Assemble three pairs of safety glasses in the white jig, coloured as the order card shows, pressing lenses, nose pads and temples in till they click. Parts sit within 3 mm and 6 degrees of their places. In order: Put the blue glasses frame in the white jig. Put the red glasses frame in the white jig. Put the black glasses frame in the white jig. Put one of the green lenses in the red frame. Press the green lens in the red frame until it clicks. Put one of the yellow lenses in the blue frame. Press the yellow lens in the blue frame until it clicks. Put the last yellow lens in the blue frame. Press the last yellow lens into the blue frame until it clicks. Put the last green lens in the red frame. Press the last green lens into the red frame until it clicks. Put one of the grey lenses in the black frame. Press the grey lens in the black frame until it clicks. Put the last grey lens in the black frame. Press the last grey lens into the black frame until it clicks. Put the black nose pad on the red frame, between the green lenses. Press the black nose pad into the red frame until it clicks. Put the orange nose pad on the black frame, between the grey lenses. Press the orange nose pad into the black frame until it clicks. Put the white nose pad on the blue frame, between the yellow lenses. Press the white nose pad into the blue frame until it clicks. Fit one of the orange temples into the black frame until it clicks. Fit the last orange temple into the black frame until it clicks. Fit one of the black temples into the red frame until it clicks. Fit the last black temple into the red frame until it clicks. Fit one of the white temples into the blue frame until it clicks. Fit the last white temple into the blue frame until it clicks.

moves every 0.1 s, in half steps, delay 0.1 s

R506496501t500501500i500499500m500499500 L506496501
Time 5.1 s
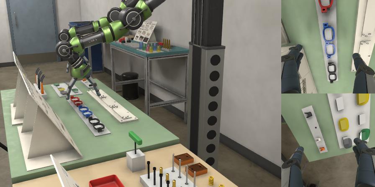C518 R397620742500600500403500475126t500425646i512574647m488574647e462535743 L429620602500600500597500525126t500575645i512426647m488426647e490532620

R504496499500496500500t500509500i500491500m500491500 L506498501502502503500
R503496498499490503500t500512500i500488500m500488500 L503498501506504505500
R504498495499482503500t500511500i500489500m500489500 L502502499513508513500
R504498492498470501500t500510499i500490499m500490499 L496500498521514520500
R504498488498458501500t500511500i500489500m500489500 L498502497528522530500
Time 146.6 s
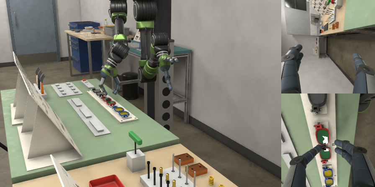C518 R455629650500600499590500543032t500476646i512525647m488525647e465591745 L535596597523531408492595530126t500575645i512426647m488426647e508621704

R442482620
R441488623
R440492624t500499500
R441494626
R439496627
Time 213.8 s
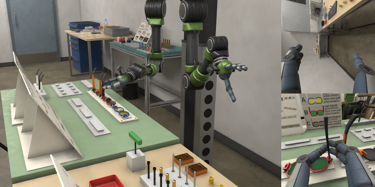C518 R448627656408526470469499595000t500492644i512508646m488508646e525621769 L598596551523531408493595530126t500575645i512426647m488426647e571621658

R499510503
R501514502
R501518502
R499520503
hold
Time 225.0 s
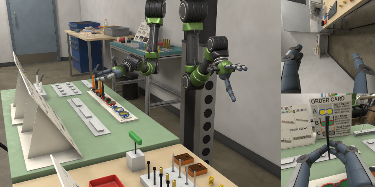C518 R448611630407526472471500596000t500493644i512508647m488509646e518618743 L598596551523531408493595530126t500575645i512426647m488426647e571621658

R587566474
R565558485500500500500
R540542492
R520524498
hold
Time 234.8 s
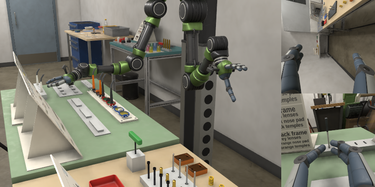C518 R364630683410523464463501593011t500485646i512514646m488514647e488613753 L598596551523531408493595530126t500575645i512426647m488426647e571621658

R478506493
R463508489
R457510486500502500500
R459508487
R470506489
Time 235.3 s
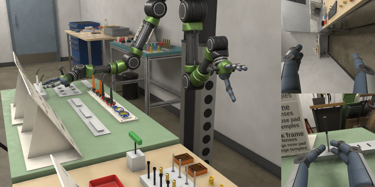C518 R357631681409523465464500593011t500485646i512514646m488514647e481609750 L598596551523531408493595530126t500575645i512426647m488426647e571621658

R484502494
hold
R499498503
Rt500504500i500497500m500496500
Rt500505500i500496500m500495500
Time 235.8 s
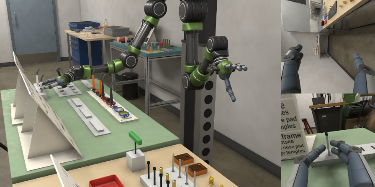C518 R355632680409523465464500593011t500485646i512513646m488514647e479607749 L598596551523531408493595530126t500575645i512426647m488426647e571621658

Rt500505500i500496500m500495500
Rt500505500i500496500m500494500
Rt500501500i500496500m500497500
Rt500506498i500497499m500495498
Rt500517491i500488494m500487493
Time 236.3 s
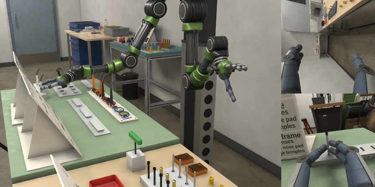C518 R355632680409523465464500593002t500490646i512509647m488509647e479607749 L598596551523531408493595530126t500575645i512426647m488426647e571621658

Rt500527483i500481489m500479488
Rt500529481i500478488m500476487
Rm500476487
hold
Rt500527483
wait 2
R501490502
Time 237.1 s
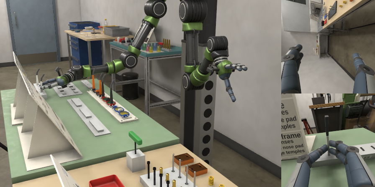C518 R355632680409523465464500593000t500493644i512508646m488508646e479607749 L598596551523531408493595530126t500575645i512426647m488426647e571621658

R503480501
R504460499
R511444498
R525426487
R542418476
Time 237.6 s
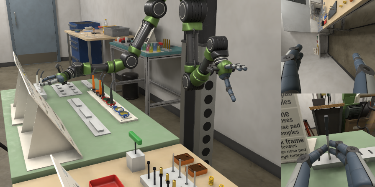C518 R356625679409523465464500593000t500493644i512508646m488508646e479608749 L598596551523531408493595530126t500575645i512426647m488426647e571621658

R561414458500502500500
R575414446
R587422436
R592430429500502500500
R597442422
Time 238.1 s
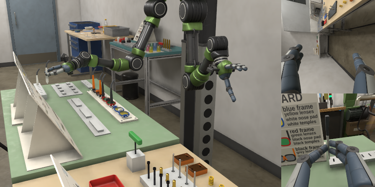C518 R372607667409524466465500594000t500493644i512509646m488508647e489612746 L598596551523531408493595530126t500575645i512426647m488426647e571621658

R597448419500502500500t500526484i500477487m500475486
R599458415500502500500
R599462415
R601468414500502500500
R603474413
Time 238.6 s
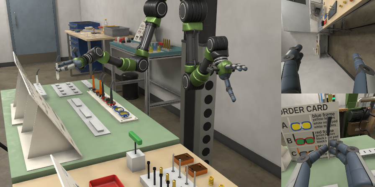C518 R392598649409524468467500594000t500493644i512509646m488509647e496613741 L598596551523531408493595530126t500575645i512426647m488426647e571621658

R604480411499502498500
R605484413
R605490413500502500500
R606494415500502500500
R608500416
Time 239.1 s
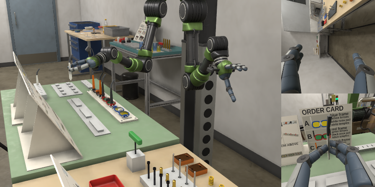C518 R414596630408525469468500595000t500493644i512509646m488509647e503612733 L598596551523531408493595530126t500575645i512426647m488426647e571621658

R609504418
R611512421500502500500t500525485i500476486
R610516424
R612524430499502498500
R614532436
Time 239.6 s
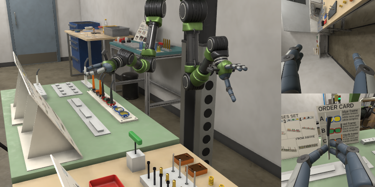C518 R435598615408525471469500595000t500493644i512509646m488509647e508610727 L598596551523531408493595530126t500575645i512426647m488426647e571621658

R616542450
R614554465500502500500
R605568491
R593578516
R570582539
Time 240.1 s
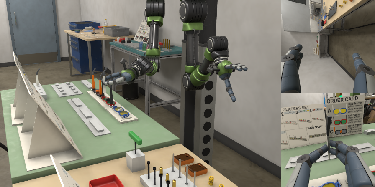C518 R460611607407525472471500596000t500493644i512509646m488509647e518610724 L598596551523531408492595530126t500575645i512426647m488426647e571621658

R552578551499502498500
R532564546t500524486m500474485
R517546535
R508526519
hold
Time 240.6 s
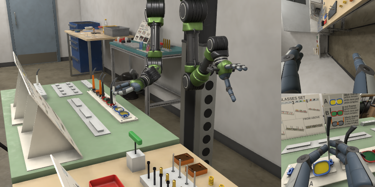C518 R467623615407526472472501596000t500493644i512509646m488508647e521614732 L598596551523531408493595530126t500575645i512426647m488426647e571621658

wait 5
R501498504
hold
hold
hold
hold
R499498503
hold
Rt500523487i500475485m500473484
hold
hold
R501500502504500502500
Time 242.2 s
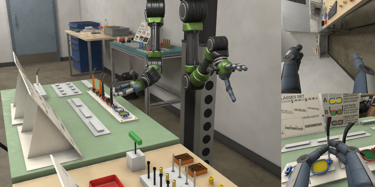C518 R467624615407526473472500596000t500493644i512509646m488508647e521615734 L598596551523531408493595530126t500575645i512426647m488426647e571621658

R501504502507500503500
R503508501509500503500
R503512501508498502500
R501512502
R502510503503500501500
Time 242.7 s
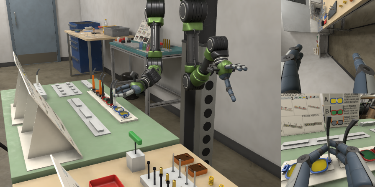C518 R467626615407526473471495596000t500493644i512509646m488508647e521615733 L598596551523531408493595530126t500575645i512426647m488426647e571621658

hold
hold
hold
R499502503
R499504503
R499510503
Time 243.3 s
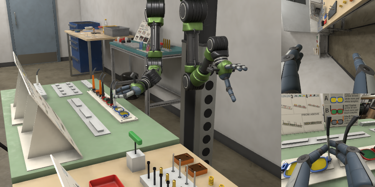C518 R467627615407526474471494596000t500493644i512509646m488508647e521614733 L598596551523531408493595530126t500575645i512426647m488426647e571621658

R499514503
R499518503
R499518503
R498518504
Rt500522488
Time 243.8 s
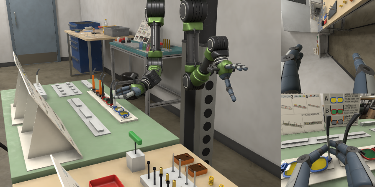C518 R467628615407525474471495596000t500493644i512509646m488508647e521614733 L598596551523531408492595530126t500575645i512426647m488426647e571621658

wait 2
R498512504t500512495i500486494m500485493
R498508504t500501500i500499500m500499500
R498502504t500499500i500501500m500501500
R498498504t500497500i500502500m500502500
Rt500497499i500503499m500503499
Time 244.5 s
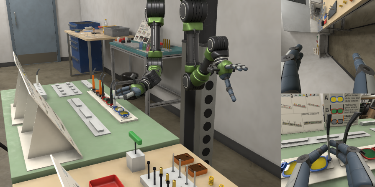C518 R467628615407526474471494596003t500490645i512511647m488510647e521615733 L598596551523531408492595530126t500575645i512426647m488426647e571621658

Rt500497499i500504499m500504499
Rt500497500i500502500m500503500
Ri500501500
Rm500502500
Rt500498501i500501500
R507496503t500498501
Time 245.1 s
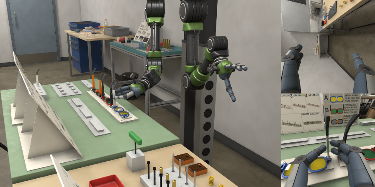C518 R467628615407526474472494596010t500487644i512514646m488514647e521615733 L598596551523531408493595530126t500575645i512426647m488426647e571621658

R513494505t500498501
R526490513
R539482524
R541468542t500502500i500499500m500499500
R535454566498498501500t500505498i500497499m500496499
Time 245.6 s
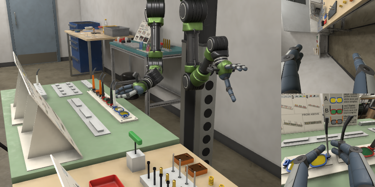C518 R471626617407526474471494596013t500485645i512515646m488515646e522615735 L598596551523531408493595530126t500575645i512426647m488426647e571621658

R520444588t500499500i500499500m500499500
R502436605t500498500
R483432613498498501500i500501501
R467432618
R452436618
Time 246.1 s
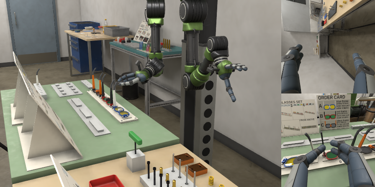C518 R472612639408525471469495595012t500485645i512514647m488514646e524620755 L598596551523531408493595530126t500575645i512426647m488426647e571621658

R440442614498500501500
R428448610498500501500
R418456607498498501500
R410462603
R403470598
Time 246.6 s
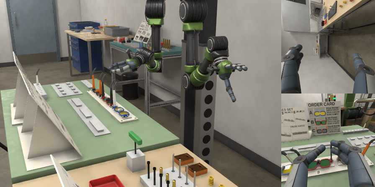C518 R459603659408525470468496595012t500485645i512514647m488514646e525621769 L598596551523531408493595530126t500575645i512426647m488426647e571621658

R396476593498500501500
R391484589
R388488584497498499500
R386494581
R383500578498498501500
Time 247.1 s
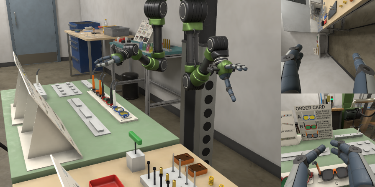C518 R434599680409525468467497594012t500485645i512514647m488514646e529621773 L598596551523531408493595530126t500575645i512426647m488426647e571621658

R381506574498498501500
R379510571
R379516571498498501500
R379520568
R379526568498498501500
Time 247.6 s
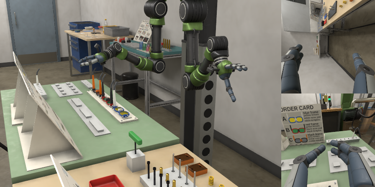C518 R408602694409524466465498594012t500485645i512514647m488514646e523621767 L598596551523531408493595530126t500575645i512426647m488426647e571621658

R380530565
R380534565497500499500
R380538563497500499500
R383544563
R385548562500498500500
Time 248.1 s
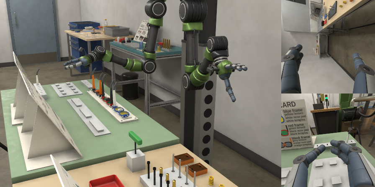C518 R382609707409524465464499593012t500485645i512514647m488514646e507619763 L598596551523531408493595530126t500575645i512426647m488426647e571621658

R387554561500498500500
R389558561499498498500
R391562560497498499500
R398562556
R404560547
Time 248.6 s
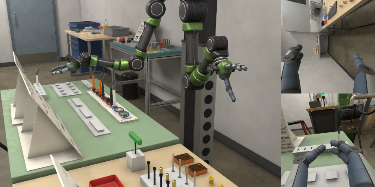C518 R360621718410524463462500592012t500485645i512514647m488514646e491615764 L598596551523531408493595530126t500575645i512426647m488426647e571621658

R421550533
R440534519
R464518508
hold
hold
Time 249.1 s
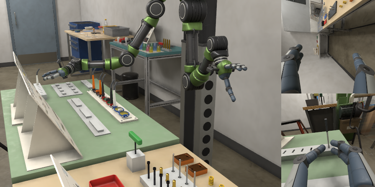C518 R346629723410523463462500592012t500485645i512514647m488514646e475607765 L597596551523531408493595530126t500575645i512426647m488426647e571621658

hold
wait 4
R502500499
hold
R502500499500498500500
hold
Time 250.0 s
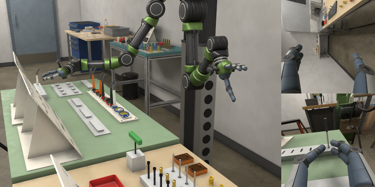C518 R346630723410524463462500593012t500485645i512514647m488514646e475607765 L598596551523531408493595530126t500575645i512426647m488426647e571621658

hold
hold
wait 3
R491502497500502500500
R480504492500504500500
R465508485500506500500
